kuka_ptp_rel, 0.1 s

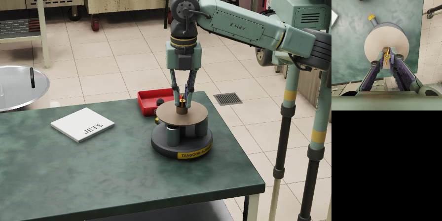R joints -93 110 69 90 68 109 89, 581 339 139, 0 0 -100, -100 7 0, 14. Torso joints 546. Base. Camera 784 1562 803, -11 -86 -49, -99 13 0

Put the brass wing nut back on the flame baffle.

PTP_REL {A1 -0.03, A2 0.28, A3 0.27, A4 -0.12, A5 -0.15, A6 -0.11, A7 12.14}
GRIP(0.2)
